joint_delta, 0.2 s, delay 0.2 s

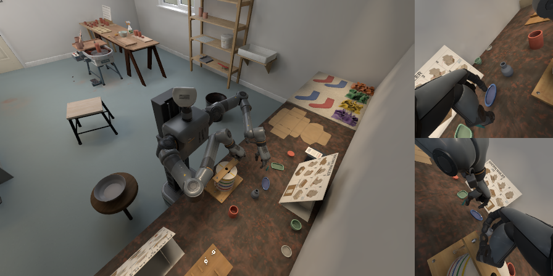R joints 81 39 -68 138 56 -93 90, 384 93 968, -2 -1 -100, 92 39 -2, 8, tips 17 28 108, 25 62 109, 6 44 66, -13 41 59. L joints 32 92 -40 135 64 -48 37, 510 221 887, 1 -1 -100, -90 44 -1, 31, tips 17 -14 123, 26 -78 125, 6 -44 75, -13 -40 66. Torso joints 555. Base. Camera 630 -581 1859, -41 56 -72, 79 62 4

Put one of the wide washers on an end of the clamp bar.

R491485471495468506513492t501503499i500496499m500500500r500500500 L500500500500500500500499t500500500i500500500m500500500r500500500 B500500500
